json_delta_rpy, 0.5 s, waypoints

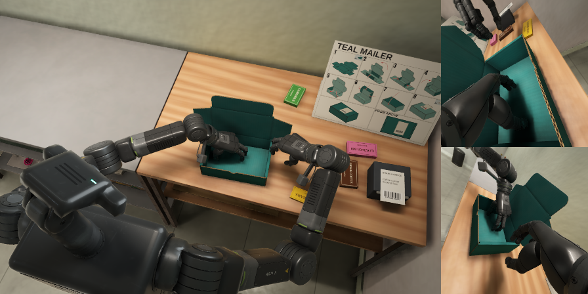R 482 -340 902, 11 23 -97, 46 85 25, 39, tips 14 20 124, 24 74 126, 6 74 125, -10 40 66, -21 39 60. L 484 -157 797, 1 0 -100, -30 95 0, 78, tips 15 -2 124, 24 -93 125, 6 -96 125, -10 -40 66, -21 -39 59. Base. Camera -88 -335 1969, 45 16 -88, 28 -96 -4

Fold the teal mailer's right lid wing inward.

{"right": {"position": {"x": 4.9, "y": -21.3, "z": 5.7}, "rotation": {"roll": 7.6, "pitch": 12.3, "yaw": -15.3}, "thumb": {"thumb_x": 0.1, "thumb_y": 0.4, "thumb_z": -0.7}, "index": {"index_x": 0.0, "index_y": -0.1, "index_z": 0.0}, "middle": {"middle_x": -0.1, "middle_y": -0.7, "middle_z": -0.2}, "ring": {"ring_x": -0.1, "ring_y": 0.0, "ring_z": -0.2}, "little": {"little_x": 0.4, "little_y": 0.1, "little_z": 0.0}}, "left": {"position": {"x": -1.1, "y": 4.9, "z": -14.3}, "rotation": {"roll": -0.3, "pitch": 0.3, "yaw": 0.0}, "thumb": {"thumb_x": -1.8, "thumb_y": 2.5, "thumb_z": -0.5}, "index": {"index_x": 0.1, "index_y": -0.1, "index_z": 0.0}, "middle": {"middle_x": 1.1, "middle_y": 4.6, "middle_z": 0.5}, "ring": {"ring_x": -0.8, "ring_y": 0.0, "ring_z": 0.0}, "little": {"little_x": 0.2, "little_y": 0.0, "little_z": 0.1}}}
